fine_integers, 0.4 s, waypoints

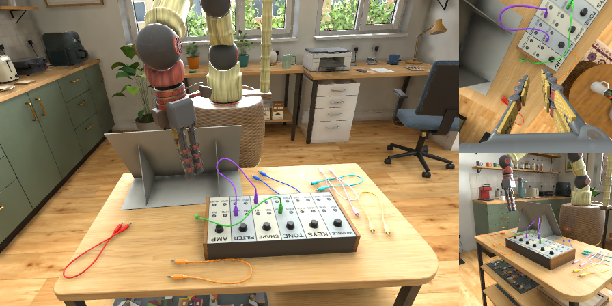R 658 -100 247, -8 9 -99, 82 57 -1, 26. Base. Camera 1210 -8 576, -88 1 -48, 3 100 -4
65819,-10041,24725,-13994,-26848,-713,2589,0,0,0

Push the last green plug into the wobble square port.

61942,-15709,16882,-20851,-23056,-275,2588,2,10,-1
